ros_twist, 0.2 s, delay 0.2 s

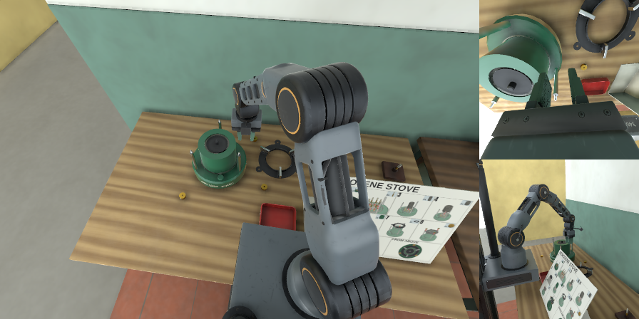R 490 232 203, 0 -1 -100, 10 -100 1, 32. Base. Head 9 58. Camera 8 177 820, 52 8 -85, 16 -99 0

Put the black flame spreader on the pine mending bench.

twist: {linear: {x: -0.050, y: 0.185, z: 0.000}, angular: {x: -0.01, y: 0.00, z: 0.00}}
gripper: {position: 0.032}
cmd_vel: {linear: {x: 0.000, y: 0.000}, angular: {z: 0.00}}
head: {pan: 0.00, tilt: 0.00}
